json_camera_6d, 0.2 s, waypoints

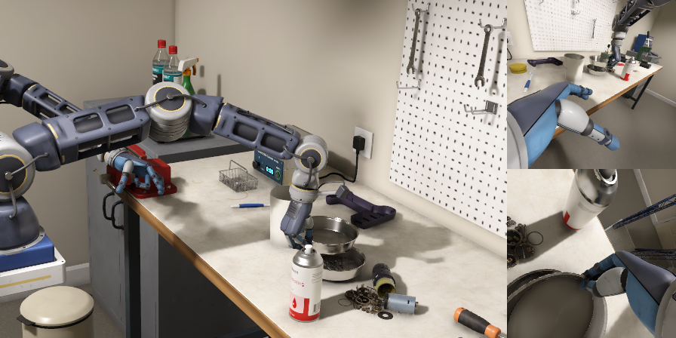R 120 170 1716, 33 70 63, -71 63 -32, 0, tips 12 34 104, 20 41 105, 5 43 105, -8 36 46. L -280 50 1879, 14 79 -60, -98 3 -19, 81, tips 13 11 103, 20 -89 104, 5 -90 105, -8 -34 55. Camera 836, 4 -94 -34
{"right": {"position": [0.120, 0.170, 1.716], "rotation": [0.621, 0.340, -0.706, -0.710, 0.626, -0.323], "gripper": 0.000, "thumb": [0.012, 0.034, 0.104], "index": [0.020, 0.041, 0.105], "middle": [0.005, 0.043, 0.105], "ring": [-0.008, 0.036, 0.046]}, "left": {"position": [-0.280, 0.050, 1.879], "rotation": [0.132, -0.613, -0.779, -0.982, 0.027, -0.188], "gripper": 0.081, "thumb": [0.013, 0.011, 0.103], "index": [0.020, -0.089, 0.104], "middle": [0.005, -0.090, 0.105], "ring": [-0.008, -0.034, 0.055]}}

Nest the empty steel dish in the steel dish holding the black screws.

{"right": {"position": [0.136, 0.175, 1.721], "rotation": [0.566, 0.352, -0.746, -0.741, 0.613, -0.273], "gripper": 0.000, "thumb": [0.020, 0.072, 0.077], "index": [0.014, 0.023, 0.095], "middle": [0.003, 0.024, 0.092], "ring": [-0.008, 0.036, 0.046]}, "left": {"position": [-0.280, 0.050, 1.879], "rotation": [0.132, -0.613, -0.779, -0.982, 0.026, -0.187], "gripper": 0.081, "thumb": [0.013, 0.011, 0.103], "index": [0.020, -0.090, 0.104], "middle": [0.005, -0.090, 0.105], "ring": [-0.008, -0.034, 0.055]}}
